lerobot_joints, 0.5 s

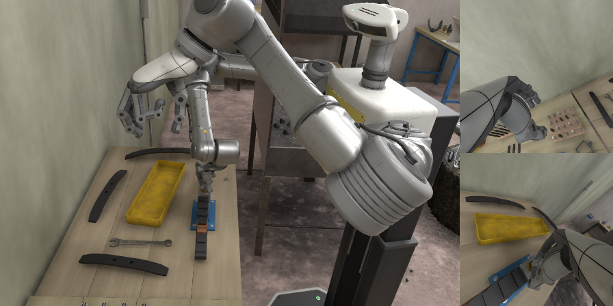R joints 87 43 -106 115 -110 94 -16, 467 -202 149, -1 0 -100, 32 -95 0, 3, tips 18 38 122, 18 65 123, 7 48 68, -11 46 60. L joints 96 70 -51 112 85 -97 63, 620 235 623, 0 0 -100, -100 0 0, 49, tips 13 -18 134, 25 -83 135, 6 -83 135, -11 -44 71. Torso joints 818. Base. Camera 623 850 939, -19 -83 -52, -98 19 5
{"right_j1.pos": 87.2, "right_j2.pos": 43.5, "right_j3.pos": -105.9, "right_j4.pos": 114.8, "right_j5.pos": -110.5, "right_j6.pos": 93.8, "right_j7.pos": -15.7, "right_grip.pos": 3, "right_thumb_x.pos": 17.6, "right_thumb_y.pos": 37.9, "right_thumb_z.pos": 121.7, "right_index_x.pos": 18.5, "right_index_y.pos": 65.5, "right_index_z.pos": 123.2, "right_middle_x.pos": 7.2, "right_middle_y.pos": 48.1, "right_middle_z.pos": 68.0, "right_ring_x.pos": -11.1, "right_ring_y.pos": 46.4, "right_ring_z.pos": 60.2, "left_j1.pos": 95.9, "left_j2.pos": 70.2, "left_j3.pos": -51.4, "left_j4.pos": 111.8, "left_j5.pos": 84.9, "left_j6.pos": -96.7, "left_j7.pos": 62.6, "left_grip.pos": 48, "left_thumb_x.pos": 13.2, "left_thumb_y.pos": -18.0, "left_thumb_z.pos": 134.1, "left_index_x.pos": 25.4, "left_index_y.pos": -83.4, "left_index_z.pos": 135.4, "left_middle_x.pos": 6.4, "left_middle_y.pos": -83.4, "left_middle_z.pos": 135.3, "left_ring_x.pos": -10.7, "left_ring_y.pos": -43.6, "left_ring_z.pos": 71.3, "t1.pos": 818.2, "forward.pos": 0.0, "left.pos": 0.0, "turn_left.pos": 0.0}

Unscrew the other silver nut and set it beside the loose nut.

{"right_j1.pos": 95.9, "right_j2.pos": 54.4, "right_j3.pos": -120.8, "right_j4.pos": 133.2, "right_j5.pos": -149.1, "right_j6.pos": 65.8, "right_j7.pos": -55.7, "right_grip.pos": 0, "right_thumb_x.pos": 18.6, "right_thumb_y.pos": 48.8, "right_thumb_z.pos": 118.7, "right_index_x.pos": 20.2, "right_index_y.pos": 55.1, "right_index_z.pos": 118.7, "right_middle_x.pos": 7.2, "right_middle_y.pos": 48.0, "right_middle_z.pos": 67.9, "right_ring_x.pos": -11.0, "right_ring_y.pos": 45.6, "right_ring_z.pos": 60.8, "left_j1.pos": 95.9, "left_j2.pos": 70.1, "left_j3.pos": -51.4, "left_j4.pos": 111.6, "left_j5.pos": 84.8, "left_j6.pos": -96.7, "left_j7.pos": 62.4, "left_grip.pos": 47, "left_thumb_x.pos": 12.8, "left_thumb_y.pos": -18.2, "left_thumb_z.pos": 134.1, "left_index_x.pos": 25.6, "left_index_y.pos": -83.3, "left_index_z.pos": 135.5, "left_middle_x.pos": 6.4, "left_middle_y.pos": -83.6, "left_middle_z.pos": 135.4, "left_ring_x.pos": -10.5, "left_ring_y.pos": -43.6, "left_ring_z.pos": 71.9, "t1.pos": 818.1, "forward.pos": 0.1, "left.pos": 0.1, "turn_left.pos": 0.0}
